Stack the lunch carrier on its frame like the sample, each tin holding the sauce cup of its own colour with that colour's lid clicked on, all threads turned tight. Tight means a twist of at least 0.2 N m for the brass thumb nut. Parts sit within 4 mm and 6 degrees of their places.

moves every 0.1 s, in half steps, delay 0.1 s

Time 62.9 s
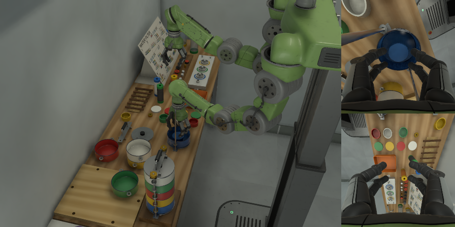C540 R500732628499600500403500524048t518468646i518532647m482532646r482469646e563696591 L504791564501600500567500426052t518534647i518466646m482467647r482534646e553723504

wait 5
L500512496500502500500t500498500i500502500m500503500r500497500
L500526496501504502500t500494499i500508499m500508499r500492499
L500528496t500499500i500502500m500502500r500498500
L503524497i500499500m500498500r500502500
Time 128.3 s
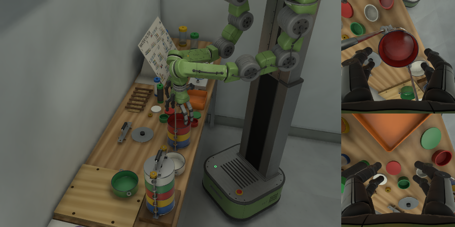C540 R499791624501600500555500417071t518456647i518544646m482544646r482457646e565732663 L505759564499600500564500423122t519569647i518431647m482430646r482569647e582707577

R469536498499514503500 L504388498
R485516500e491506495 L516400487e500438494
Re497498499 L534420473e502464495
R502498499 L561466449
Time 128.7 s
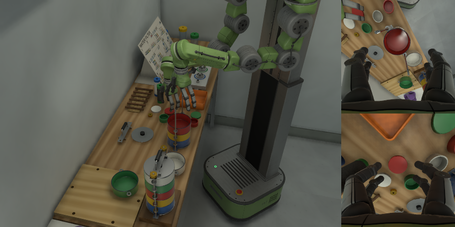C540 R494796623501600500550499413071t518456647i518544646m482544646r482457646e562733661 L508738561499600500564500423126t519574646i518426647m482426646r482574647e582697575

Re497500499 L580512426e560504482
L582534410e558514478
Re500500500 L574542402
L562546399
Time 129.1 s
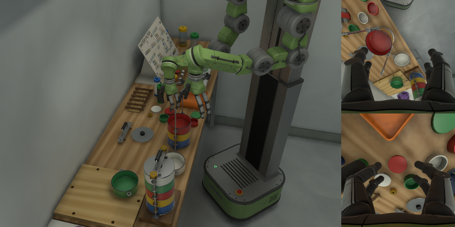C540 R494796623500600500550500413071t518456647i518544646m482544646r482457646e562733661 L525744543499600501564501423126t519574646i518426647m482426646r482574647e594701571

L552544396
R501500502 L548546396
L546546392
L544546393
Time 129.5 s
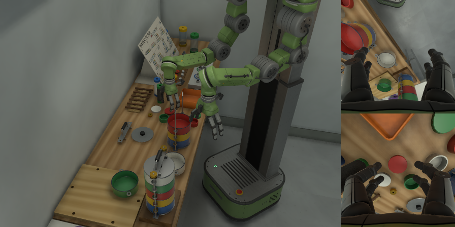C540 R494796623500600500550500413071t518456647i518544646m482544646r482457646e562733661 L535754520500600501564501423126t519574646i518426647m482426646r482574647e597705563

L544542397
L535534418
L525524444
L511510474
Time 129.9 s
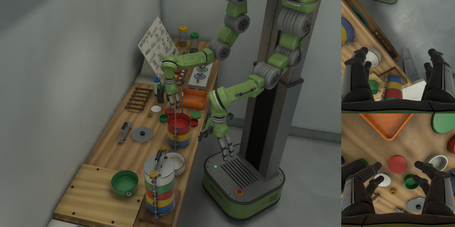C540 R494796623500600500550500413071t518456647i518544646m482544646r482457646e562733661 L542762502500600501564501423126t519574646i518426647m482426646r482574647e597707555

L504502494
hold
hold
hold
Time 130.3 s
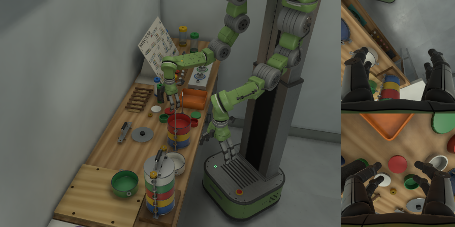C540 R494796623500600500550500413071t518456647i518544646m482544646r482457646e562733661 L543762501500600500564500423126t519574646i518426647m482426646r482574647e597707555

hold
L501498502
hold
hold
R502524504t500505500i500495500m500495500r500505500
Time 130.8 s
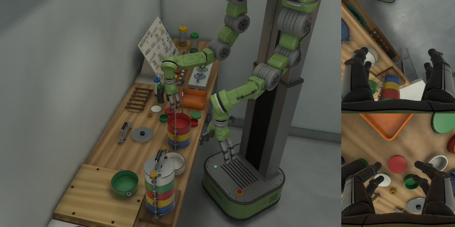C540 R494796623500600500550500413071t518456647i518544646m482544646r482457646e562733661 L543762501500600500564500423126t519574646i518426647m482426646r482574647e597707555

R500548504
R499550503t500505500i500495500m500495500r500505500 L501498502
R501538502t500505500i500495500m500495500r500505500
R501520502t500505500i500495500m500495500r500505500
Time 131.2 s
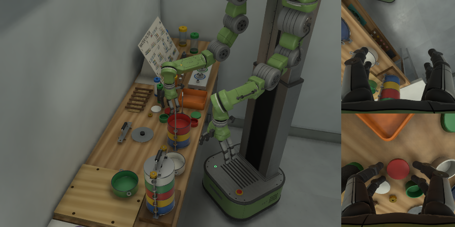C540 R494805623500600500550500413060t518462647i518538646m482538646r482462646e561734661 L542762501500600500564500423126t519574646i518426647m482426646r482574647e597707555

Rt500505500i500495500m500495500r500505500
R503502503t500505500i500495500m500495500r500505500
Rt500505500i500495500m500495500r500505500
Rt500505500i500495500m500495500r500505500
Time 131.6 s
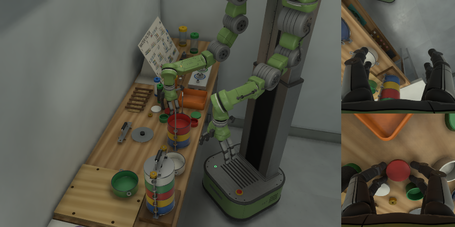C540 R494806623500600500550500413048t518469647i518533646m482533646r482467646e561734661 L543762501500600500564500423126t519574646i518426647m482426646r482574647e597707555

Rt500505500i500495500m500495500r500505500
Rt500502500i500495500m500499500r500505500
Rt501500500i500499500r500505500
Rt500502500i500498500m500498500r500501500
Rt500506499i500493499m500492499r500506499
Rt500508498i500491498m500490498r500508498
Rt500507498i500491498
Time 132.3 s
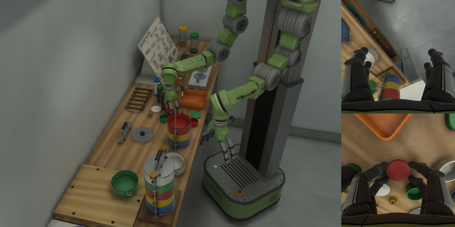C540 R494806623500600500550500413041t519472647i518530646m482530646r482471646e561734661 L543762501500600500564500423126t519574646i518426647m482426646r482574647e597707555

R503500501
R503488503500502500500
R504472500500506500500
R513460490500518500500
R529456477500530500500
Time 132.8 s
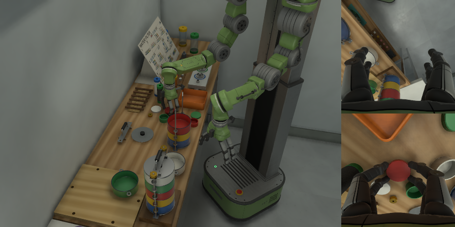C540 R494802623500600500547500412041t519472647i518530646m482530646r482471646e562734661 L542762501500600500564500423126t519574646i518426647m482426646r482574647e597707555

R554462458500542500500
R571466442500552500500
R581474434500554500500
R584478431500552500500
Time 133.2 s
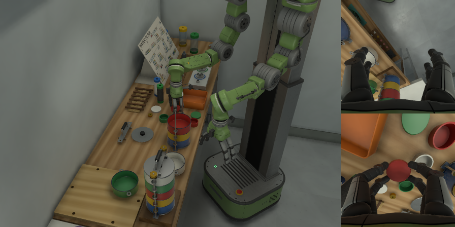C540 R507794613499600500515500401041t519472647i518530646m482530646r482471646e568734662 L543762501500600500564500423126t519574646i518426647m482426646r482574647e597707555

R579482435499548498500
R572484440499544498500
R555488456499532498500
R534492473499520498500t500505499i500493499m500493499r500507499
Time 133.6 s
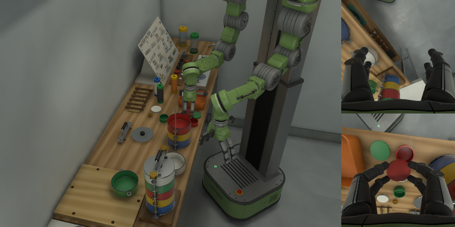C540 R523791599499600501480501402031t518477645i518524645m482525645r482476645e569734660 L543762501500600500564500423126t519574646i518426647m482426646r482574647e597707555

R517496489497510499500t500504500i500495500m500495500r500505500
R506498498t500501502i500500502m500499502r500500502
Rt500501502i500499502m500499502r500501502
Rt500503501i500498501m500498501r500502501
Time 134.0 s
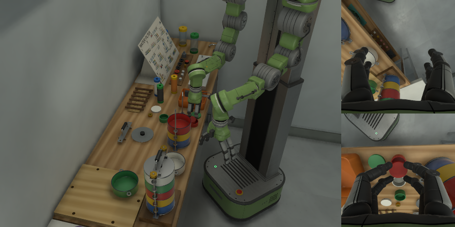C540 R526790596499600500474500403024t518480646i518521646m482520646r482480646e570735660 L543762501500600500564500423126t519574646i518426647m482426646r482574647e597707555

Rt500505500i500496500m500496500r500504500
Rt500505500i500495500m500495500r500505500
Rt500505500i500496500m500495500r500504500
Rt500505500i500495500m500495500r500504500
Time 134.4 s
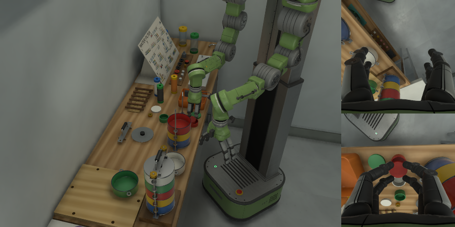C540 R526790596499600500474500403015t518486647i518516646m482516647r482484646e570735660 L543762501500600500564500423126t519574646i518426647m482426646r482574647e597707555

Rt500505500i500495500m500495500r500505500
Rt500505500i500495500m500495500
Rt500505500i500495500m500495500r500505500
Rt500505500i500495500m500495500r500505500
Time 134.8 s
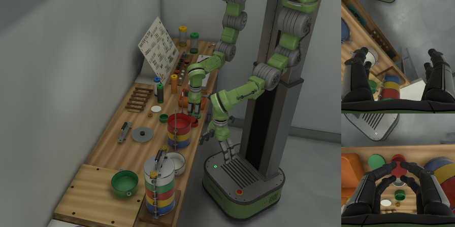C540 R526790596500600500474500403002t518492647i518511647m482510647r482489646e570735660 L543762501500600500564500423126t519574646i518426647m482426646r482574647e597707555

Rt500492500i500505500m500506500r500495500
Rt500485500i500512500m500513500r500488500
R499498503t500481500i500517500m500518500r500483500
Rt500482500i500519500m500519500r500481500
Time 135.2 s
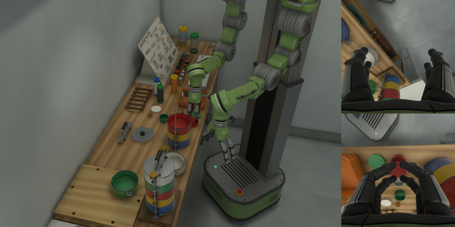C540 R526790596500600500474500403017t518483647i518516647m482516647r482484646e570734660 L543762501500600500564500423126t519574646i518426647m482426646r482574647e597707555

R498500505t500482500i500519500m500519500r500481500
R498500505t500482500i500519500m500518500r500481500
R498498505t500483500i500518500m500518500r500482500
Rt500487500i500515500m500515500r500485500
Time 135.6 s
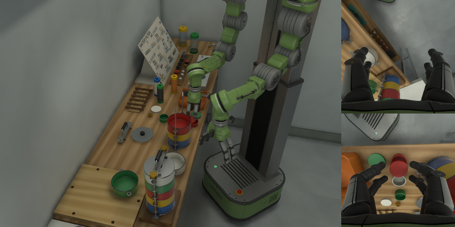C540 R525790597500600500474500403064t518459647i518539647m482539647r482461647e570734660 L543762501500600500564500423126t519574646i518426647m482426646r482574647e597707555

R498498505r500491500
R498500505
R497500503
R497498503
